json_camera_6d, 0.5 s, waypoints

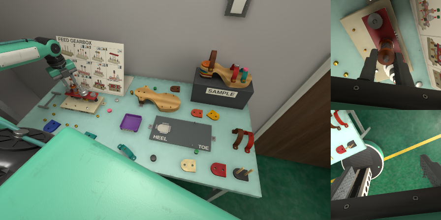R 569 -19 187, 0 62 79, 89 36 -28, 110. L -486 -131 784, 0 62 79, 71 -56 44, 27. Base. Head 27 52. Camera 659, 0 -61 -79
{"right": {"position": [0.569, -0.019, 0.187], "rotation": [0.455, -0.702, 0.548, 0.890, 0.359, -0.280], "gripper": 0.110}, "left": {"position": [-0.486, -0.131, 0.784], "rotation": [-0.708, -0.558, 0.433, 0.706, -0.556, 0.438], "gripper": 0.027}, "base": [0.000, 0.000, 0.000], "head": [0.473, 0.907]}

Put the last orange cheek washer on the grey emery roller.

{"right": {"position": [0.569, -0.018, 0.187], "rotation": [0.455, -0.702, 0.548, 0.890, 0.359, -0.280], "gripper": 0.110}, "left": {"position": [-0.486, -0.129, 0.787], "rotation": [-0.708, -0.558, 0.433, 0.706, -0.557, 0.438], "gripper": 0.038}, "base": [0.000, 0.000, 0.000], "head": [0.472, 0.907]}
